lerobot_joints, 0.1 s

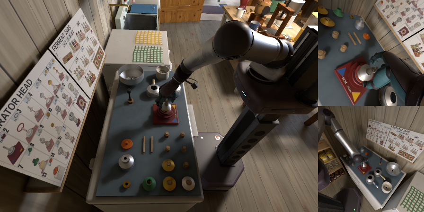R joints -29 68 -47 118 -52 -63 46, 485 -7 118, 1 0 -100, 87 48 1, 66, tips 15 6 125, 24 87 126, 7 87 125, -10 40 65, -21 39 59. Torso joints 882. Base. Camera 562 585 801, -4 -64 -77, -100 1 4
{"j1.pos": -29.3, "j2.pos": 67.6, "j3.pos": -47.5, "j4.pos": 118.4, "j5.pos": -52.1, "j6.pos": -63.0, "j7.pos": 46.2, "grip.pos": 69, "thumb_x.pos": 14.6, "thumb_y.pos": 6.1, "thumb_z.pos": 124.7, "index_x.pos": 23.5, "index_y.pos": 86.9, "index_z.pos": 125.6, "middle_x.pos": 6.7, "middle_y.pos": 87.0, "middle_z.pos": 125.1, "ring_x.pos": -10.1, "ring_y.pos": 40.1, "ring_z.pos": 64.7, "little_x.pos": -21.3, "little_y.pos": 38.8, "little_z.pos": 58.6, "t1.pos": 882.0, "forward.pos": 0.0, "left.pos": 0.0, "turn_left.pos": 0.0}

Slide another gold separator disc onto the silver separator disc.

{"j1.pos": -31.9, "j2.pos": 61.1, "j3.pos": -51.5, "j4.pos": 120.8, "j5.pos": -58.4, "j6.pos": -61.6, "j7.pos": 50.2, "grip.pos": 69, "thumb_x.pos": 14.9, "thumb_y.pos": 5.8, "thumb_z.pos": 124.6, "index_x.pos": 23.5, "index_y.pos": 86.6, "index_z.pos": 125.5, "middle_x.pos": 6.6, "middle_y.pos": 87.3, "middle_z.pos": 125.1, "ring_x.pos": -10.2, "ring_y.pos": 40.2, "ring_z.pos": 65.2, "little_x.pos": -21.5, "little_y.pos": 38.9, "little_z.pos": 58.6, "t1.pos": 882.1, "forward.pos": -0.1, "left.pos": 0.2, "turn_left.pos": 0.0}
